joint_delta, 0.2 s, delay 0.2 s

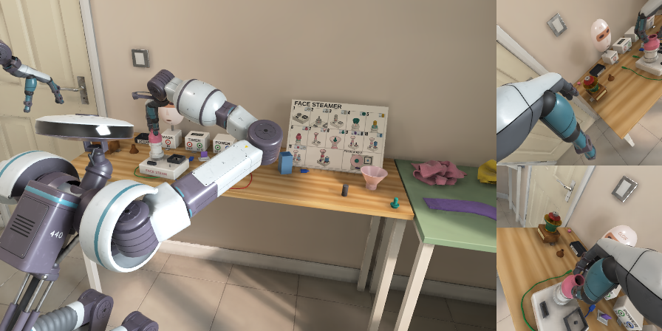R joints 148 24 -74 111 85 -74 43, 650 167 182, 2 6 -100, 64 77 6, 24, tips 21 34 153, 34 78 155, 8 78 154. L joints -33 80 132 117 102 -105 20, 447 556 275, 0 0 -100, -100 0 0, 119, tips 21 14 152, 30 -130 154, 6 -130 154. Torso joints 144. Base. Camera -417 -834 722, 79 41 -44, 47 -88 3

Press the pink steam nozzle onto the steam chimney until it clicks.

R492501496506491504503485t502517495i498489497m500492497 B500500500
